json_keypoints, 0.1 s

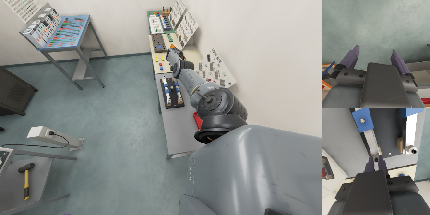R 220 -850 942, 0 -1 -100, 96 26 0, 16. L 579 275 968, 0 0 -100, 0 -100 0, 94. Base. Head -77 60. Camera 175 -65 1673, 11 -49 -87, -98 -22 0
{"right": {"points": [219.9, -849.3, 1062.1, 202.8, -855.1, 942.1, 237.3, -845.6, 942.1]}, "left": {"points": [579.4, 274.8, 1088.4, 579.4, 217.8, 968.3, 579.4, 331.8, 968.4]}, "base": [0.0, 0.0, 0.000], "head": [-1.350, 1.050]}

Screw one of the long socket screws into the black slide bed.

{"right": {"points": [219.9, -849.1, 1062.3, 199.4, -855.8, 942.3, 240.7, -844.5, 942.2]}, "left": {"points": [579.2, 275.0, 1088.7, 579.2, 218.0, 968.6, 579.2, 332.0, 968.7]}, "head": [-1.349, 1.051]}
